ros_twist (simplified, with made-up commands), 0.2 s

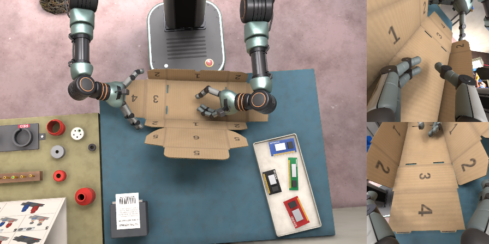R 466 -190 881, 8 77 -64, 99 -10 0, 126, tips 0 -102 126, 12 101 129, -12 102 129. L 494 16 895, -17 -80 -57, -81 -21 55, 27, tips 0 23 145, 12 -21 147, -12 -22 147. Base. Camera 754 -64 2161, -15 1 -99, 7 100 0

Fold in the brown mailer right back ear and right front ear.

right_twist: {linear: {x: 0.011, y: 0.088, z: -0.022}, angular: {x: 0.00, y: 0.00, z: 0.00}}
right_gripper: {position: 0.126}
right_thumb: {thumb_x: 0.000, thumb_y: 0.000, thumb_z: 0.000}
right_index: {index_x: 0.000, index_y: 0.000, index_z: 0.000}
right_middle: {middle_x: 0.000, middle_y: 0.000, middle_z: 0.000}
left_twist: {linear: {x: 0.000, y: 0.000, z: 0.000}, angular: {x: 0.00, y: 0.00, z: 0.00}}
left_gripper: {position: 0.041}
left_thumb: {thumb_x: 0.000, thumb_y: 0.000, thumb_z: 0.000}
left_index: {index_x: 0.000, index_y: 0.000, index_z: 0.000}
left_middle: {middle_x: 0.000, middle_y: 0.000, middle_z: 0.000}
cmd_vel: {linear: {x: 0.000, y: 0.000}, angular: {z: 0.00}}
